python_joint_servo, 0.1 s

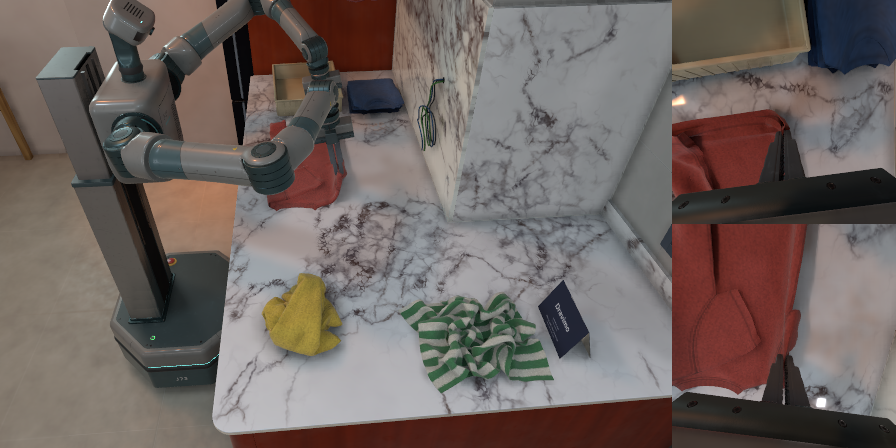R joints 101 32 -91 103 91 -90 -19, 631 -131 67, 16 0 -99, 99 0 16, 4. L joints 120 37 -120 107 100 -68 -25, 628 202 55, 18 0 -98, 98 0 18, 3. Torso joints 598. Base. Camera 534 -1387 959, 5 75 -66, 100 -7 -1
right.servo_j([1.756, 0.559, -1.580, 1.796, 1.584, -1.567, -0.329])
right.gripper.move(0.004)
left.servo_j([2.094, 0.638, -2.100, 1.869, 1.746, -1.190, -0.445])
left.gripper.move(0.003)
torso.move(0.598)
base.move(0.000, 0.000, 0.000)

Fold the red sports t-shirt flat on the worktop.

right.servo_j([1.780, 0.601, -1.576, 1.971, 1.514, -1.554, -0.196])
right.gripper.move(0.000)
left.servo_j([2.150, 0.680, -2.124, 2.034, 1.622, -1.147, -0.292])
left.gripper.move(0.000)
